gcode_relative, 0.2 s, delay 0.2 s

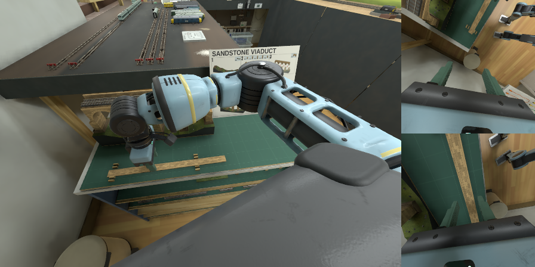R 459 17 60, 0 0 -100, -95 30 0, 44. L 504 248 320, 0 0 -100, -100 0 0, 70. Base. Head -26 50. Camera 188 -33 473, 58 -28 -77, -43 -90 0

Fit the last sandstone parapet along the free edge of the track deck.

G4 P0
